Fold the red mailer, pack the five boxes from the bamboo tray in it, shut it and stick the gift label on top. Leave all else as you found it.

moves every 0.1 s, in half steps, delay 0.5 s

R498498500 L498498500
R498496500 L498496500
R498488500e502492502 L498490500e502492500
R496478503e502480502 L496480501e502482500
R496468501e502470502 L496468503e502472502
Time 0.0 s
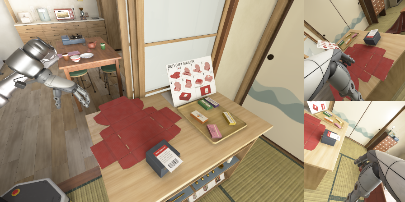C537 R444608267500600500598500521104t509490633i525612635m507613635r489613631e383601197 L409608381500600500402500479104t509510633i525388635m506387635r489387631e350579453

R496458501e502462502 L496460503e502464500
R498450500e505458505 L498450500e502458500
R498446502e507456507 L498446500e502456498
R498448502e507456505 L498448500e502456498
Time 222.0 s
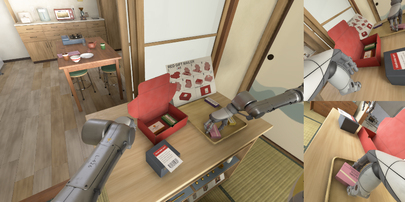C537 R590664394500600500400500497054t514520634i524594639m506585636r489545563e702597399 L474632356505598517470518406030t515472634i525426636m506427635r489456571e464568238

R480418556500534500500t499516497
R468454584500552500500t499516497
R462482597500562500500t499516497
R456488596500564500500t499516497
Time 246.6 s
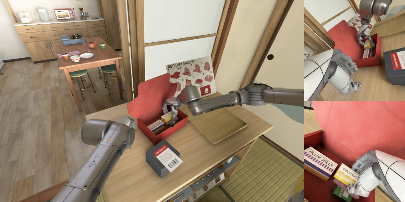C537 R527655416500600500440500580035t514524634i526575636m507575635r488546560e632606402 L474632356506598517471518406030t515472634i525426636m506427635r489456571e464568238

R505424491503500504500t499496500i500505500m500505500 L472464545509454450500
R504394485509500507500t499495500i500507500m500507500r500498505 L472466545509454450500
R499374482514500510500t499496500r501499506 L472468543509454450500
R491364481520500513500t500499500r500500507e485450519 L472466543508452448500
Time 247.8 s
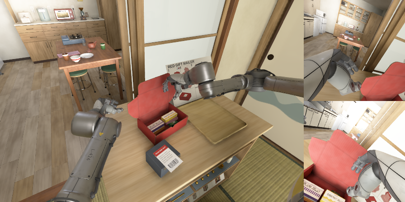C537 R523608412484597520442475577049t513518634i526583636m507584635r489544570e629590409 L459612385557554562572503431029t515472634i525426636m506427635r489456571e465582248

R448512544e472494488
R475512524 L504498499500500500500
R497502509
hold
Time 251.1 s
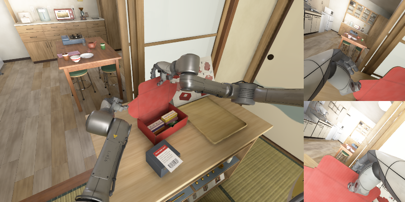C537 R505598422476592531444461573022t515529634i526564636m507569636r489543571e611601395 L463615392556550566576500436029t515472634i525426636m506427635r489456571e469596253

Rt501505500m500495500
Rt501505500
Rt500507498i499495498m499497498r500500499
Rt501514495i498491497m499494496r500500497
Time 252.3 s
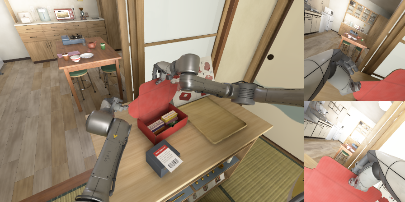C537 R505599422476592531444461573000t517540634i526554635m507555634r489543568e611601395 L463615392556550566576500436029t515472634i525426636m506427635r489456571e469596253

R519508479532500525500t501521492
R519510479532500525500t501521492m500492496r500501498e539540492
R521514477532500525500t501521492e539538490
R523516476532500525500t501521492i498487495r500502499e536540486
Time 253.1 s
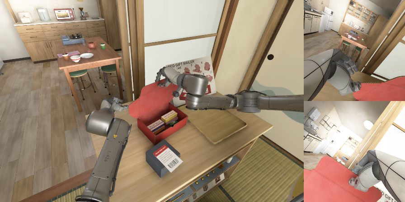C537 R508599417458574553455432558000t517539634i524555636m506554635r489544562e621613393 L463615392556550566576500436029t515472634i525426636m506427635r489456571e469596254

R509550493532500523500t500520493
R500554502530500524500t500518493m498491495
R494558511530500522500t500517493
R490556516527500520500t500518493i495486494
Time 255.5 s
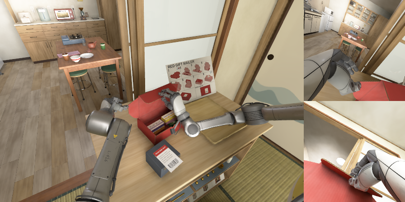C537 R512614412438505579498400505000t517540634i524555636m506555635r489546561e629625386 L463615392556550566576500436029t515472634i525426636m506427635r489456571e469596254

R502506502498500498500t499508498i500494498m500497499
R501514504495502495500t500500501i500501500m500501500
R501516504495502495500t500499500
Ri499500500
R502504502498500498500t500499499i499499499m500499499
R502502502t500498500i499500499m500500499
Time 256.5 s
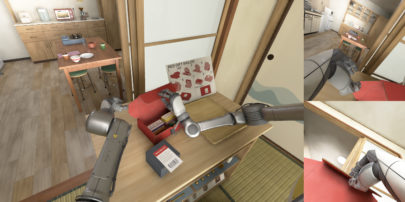C537 R512616412439507579496400506004t517539634i524559637m506559636r489546561e629626386 L463615391556550566576500436029t515472634i525426636m506427635r489456571e469596254

Rt499495500i502511497m501511498r500499506
Rt500499500i502508499
Rt500501500i501501499m500501500
Rt500502500i501496500m500498501
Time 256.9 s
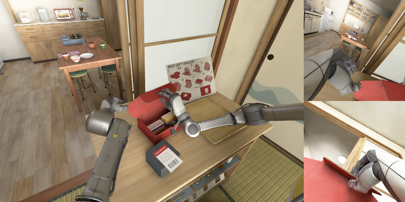C537 R512616412439508579495400507015t516534634i523566637m506565636r489545563e629626386 L463615392556550566576500436029t515472634i525426636m506427635r489456571e469596254

R509496493i500494500m500496501
R517496481i500492501m500494501
R529494477497500496500i500493501m500494501
R539488480491500493500i500494501m500494500
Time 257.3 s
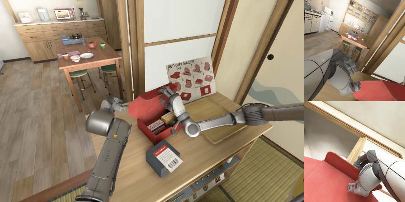C537 R512616412439508579495400507039t514526634i526581633m507581634r489544570e629626386 L463615392556550566576500436029t515472634i525426636m506427635r489456571e469596254

R559484503476498489500i499496502
R575482529458494488500m500497500e586506519
R587482549442486493500e603494527
R590482561431478500500m500498500e614482531
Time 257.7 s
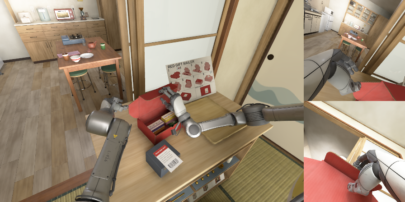C537 R514616410439509579495400507033t515528634i526577634m507578635r489544571e632627385 L463615392556550566576500436029t515472634i525426636m506427635r489456571e469596254

R591484567426474505500i500500499m500497499e621466534
R590486569424474506500e623448538
R586488572424474506500i500501500e618426541
R578490575424476506500i500501500m499500500e612406544
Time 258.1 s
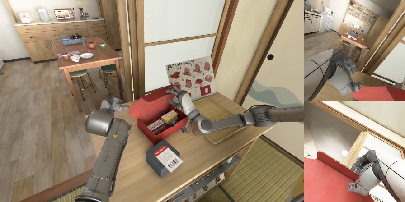C537 R524614411439526574487404524030t515528634i526573636m507574635r489544571e643629387 L463615391556550566576500435029t515472634i525426636m506427635r489456571e469596254

R560490588424478508500m500502500e584394546
R536492606427482509500e552388547
R514496617429486511500e512386551
R496500618431488513500e480376556
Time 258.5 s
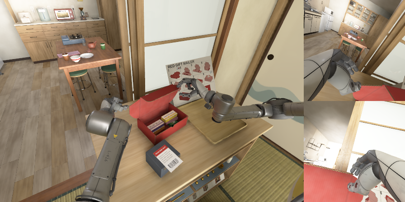C537 R541612423428556540480427565029t515528634i526573635m507572635r489544571e668622394 L463615392556550566576500436029t515472634i525426636m506427635r489456571e469596254

R478510580451494510500
R460520528476500504500
R460526492
hold
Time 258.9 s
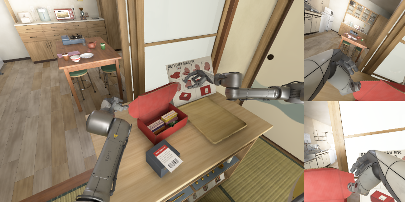C537 R553612439421562495469469590029t515528634i526574635m507573635r489544571e686602403 L464615392556550566576500436029t515472634i525426636m506427635r489456571e469596253

hold
R502500498
hold
R500500498500500500500
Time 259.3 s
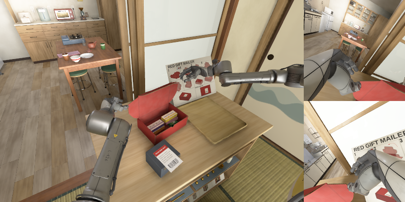C537 R548613454418549469464499593030t515528634i526574635m507574635r489544571e681586411 L464615392556550566576500436029t515472634i525426636m506427635r489456571e469596253

R497502494t500503500i500498500m500498500 L506500499t500499501i500503500m500503500
R491510481t501505500i500496500m500496500 L521508505t501496501i500506500m500505500
R484516472t501505500i500496500m500496500 L534516511i500506500m500505500
R478520473t501505500i500495500m500496500 L535520517500502500500t501494500i500506500m500505500
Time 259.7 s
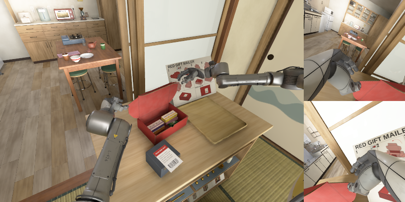C537 R546615453419550470465500594030t515528634i526574635m507574635r489544571e678589411 L464615392556550566576500436029t515472634i525426636m506427635r489456571e469596253

R474518478t501504500i500495500m500496500 L531518519t501494500i500506500m500505500
R473518480t501504500m500496500 L527518520t501494500i500506500m500505500
R477514483t501504500i500495500m500496500 L525514516t501495500i500507500m500505500
R488508490t501504500i500495500m500496500 L515506508t501495500i500507500m500505500
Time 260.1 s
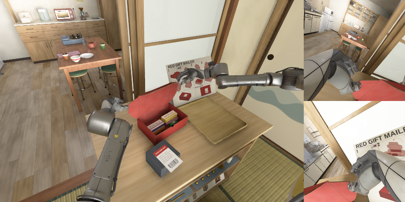C537 R544617451419550470465500594024t515531634i526571635m507571635r489544571e677592410 L466616392556550566576500436024t515470635i525430636m506430635r489456571e470600255

Rt501504500i500495500m500496500 L506500501t501495500i500507500m500506500
R502498498t501504500i500495500m500495500 Lt501495500m500506500
Rt501504500i500495500m500495500 Lt501495500i500503499m500506500
Rt501504500i500495500m500495500 Lt500496498i500504498m500502498
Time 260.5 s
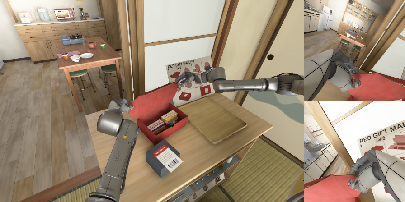C537 R539620447419550470465500594015t516536634i526566635m507567635r489544571e673597409 L471620396556550566576500435012t516464635i525436636m506435636r489456571e472604258

Rt500501500i500499500m500499500 Lt501490496i499506498m500504497r500500498
Rt500506498i499498499m499497498r500500499 Lt502484494i498506498m500505496r500500497
Rt501512496i498496498m499495497r500500497 Lt502482494r500500497
Rt501514494i498495497m499493496 Lt502483494r500500497
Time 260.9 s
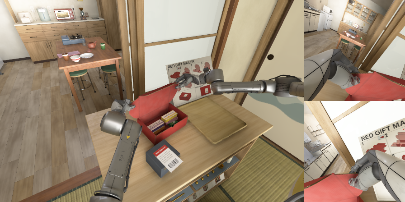C537 R538622446419550470465500594005t517541634i526561635m507562635r489544571e672599408 L473621397556550566576500435001t517459635i526443637m507441636r489456571e473606259

Rt501513495r500500497 Lt502484494i499507497r500500497
Rt501513496i499494498m500492497r500500497 Lt501485494r500500497
Rt501513496r500500497 Lt501485494r500499497
Rt501513496r500501497 Lt502484495i498506498r500499497
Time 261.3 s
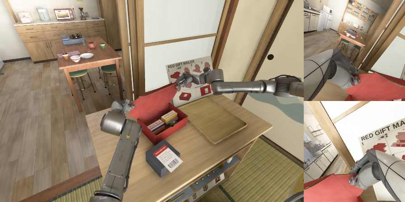C537 R538622446419550470465500594001t517542635i526558635m507560636r489544571e672599408 L473621397556550566576500435000t517460635i526446636m507443635r489456570e473606259

R502496498t501513495r500501497 Lt502484495r500499497
Rt501513495r500501497 Lt502484494r500499497
Rt501513495r500501497 Lt502484494
Rt500513495 Lt502484494r500499498
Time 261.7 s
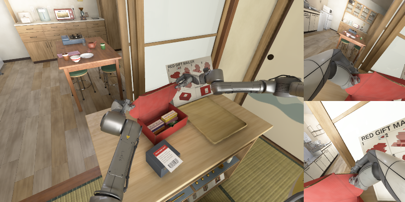C537 R537622446419550470465500594000t517543634i525557635m507560635r489544567e672599408 L473621397556550566576500435000t517459634i526446636m507443635r489456566e473606259

Rt500513495r500501498 Lt502484495r500499499
R504498489500510500500t500513495r500501499 L509498495500488500500t502485495
R507498481500524500500t500513495 L517500489500474500500t502485495
R510500474500534500500t500513495i499495498m499492496 L524502484500464500500t502485494
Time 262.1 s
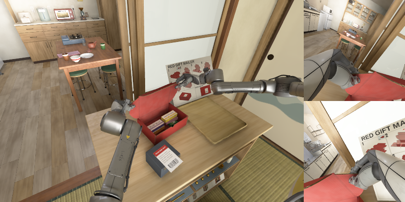C537 R538622446419550470465500594000t517543634i525557635m508560636r489545563e672599408 L473621397556550566576500435000t517459634i526446636m507443635r489455562e473606259

R508500474500536502500t500513495e479574459 L524500484500460500500t502484494
R504500471498538502500t500513496 L526500486502460500500t502485494
R501500469498538502500t500513495 L529500490502460500500
R498502464500538500500t500512496 L533502491502460500500e569564538
R498502462500538500500t500512496m498490495 L537502492500460500500e569556544
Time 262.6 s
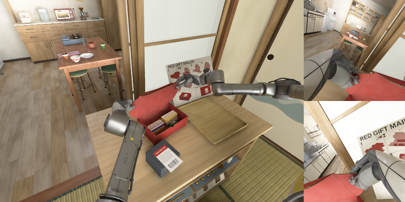C537 R538622444416550479475500597000t517543634i525557635m508560636r489546560e671609403 L474621396548550572583500444000t517459634i526446636m507442635r489454560e480617259

R494504458500536502500t500511496 L542502494500462500500e572552550
R491506457500536502500t499511496 L546504497500462500500t502486495i497508496e575548553
R489510453498538500500t499511496i498493497 L550508498500462500500e576542557
R486514451498538500500t499511496m500493497 L551510500500462500500e576534557
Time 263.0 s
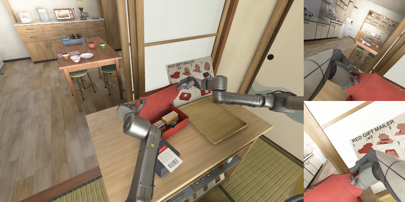C537 R540622441413550498498500600000t517544634i526557635m508561636r489546560e668619397 L477622394529550581594500466000t517458634i526445636m507441635r489454560e491630261

R484518450500534500500t499511496 L555516502500462500500e578528559
R486524451500530502500t499512496 L557520505500462500500t502485495m499502499e576522559
R497532456501522506500t499512496i499492498m500495498 L554528498504474501500
R508540460503510510500t499512496e507526467 L545538487509490503500t502485495i498510496m499503498
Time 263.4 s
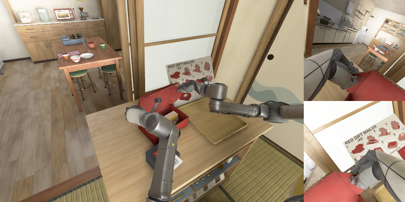C537 R540622434416549524527500596000t518544634i526558635m506559635r489546560e654631387 L483622391503550586600500497000t517457634i526444636m507442635r489454560e508642272

R515548465505498509500t499512496i498490497 L533548481510502502500t502484495
R516552473505492507500t499511496 L527552480509508503500t502484495
R515550481501490504500t499511496 L522552483506512501500t502484495e501512441
R516544485500488502500t499511496 L515546481504514499500t502484495m500502500
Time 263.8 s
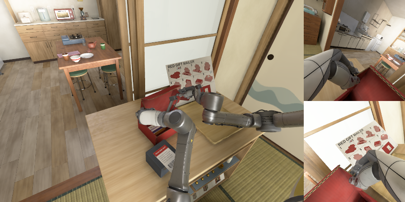C537 R539625425423547544550500587000t517543634i526561636m506559635r489546560e644637378 L492624390479549585597500525000t517459634i526442637m507444634r489454560e523648280

R514536488500486500500t499512496 L509540482500514500500t502483494
R513534490500486500500t499512496e541498504 L508538487498516500500t502483494
R507526493498488500500t499512496 L507528493
Rt499513495i498489496 L506516497498508498500
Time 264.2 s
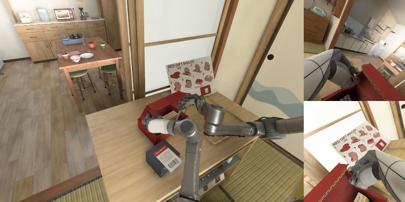C537 R543633420421540546550500586001t517543634i527562637m507559635r489546560e652641373 L497632385476541588597500526000t517460635i527442637m506445633r489454560e527651269

R497506496498496498500t499513495
Rt499513495
Rt499512496i497491497m500495498
Rt500505499i499496499m500498499
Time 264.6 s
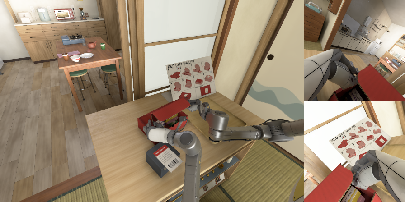C537 R546639418418540541545499589002t517543634i526561637m507559635r489546560e658642373 L498639381482540590598501519000t517460635i527443637m506445634r489454560e526652261

R497500496t500500501i500501500m500501500
Rt500499500
Rm500501500
Rt500499499i500500499m500501500
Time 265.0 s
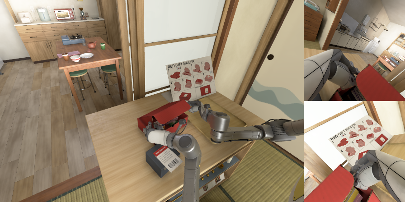C537 R546641418417540540543500590002t517542634i526561636m507559635r489546560e660642373 L499640381484540590598501517001t517461635i527443636m506445634r489454560e525652260

Rt500498500i500501500m500502500
R503498495t499494500i500506500m500506500r500499502
R511494492t499492500i500509499m500509500r500499505
R528486488t498489500i500513499m500511500r500499506
R546478485500498498500t498489500i498510499m500511500r500499506
R569464504498490490500t498490500i498507500m500509500r500499505e569476528
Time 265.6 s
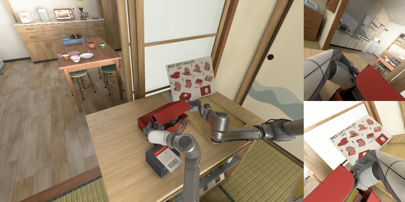C537 R546641417417540539542500591006t517540634i527564636m507561635r489546560e660642373 L499640381484540590598500517001t517461635i527443636m506445634r489454560e525652260

R586446531497480478500r500499505e595440564
R564426537506468461500i500501500r500499503e577408593
R521408519518462447500e529392607
R484402500527458439500e481384612
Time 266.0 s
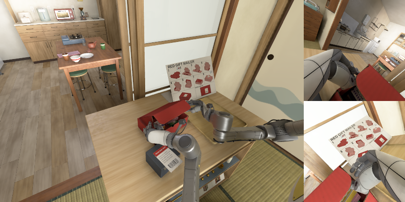C537 R551638415417541538542500591030t515529634i527576635m507573635r489545566e665642372 L499640381484540590598500517001t517461635i527443636m506445634r489454560e525652260

R466404489531458439500e458378606
R445422472533458438500
R424446453531460439500
R403474434528462443500e365428545
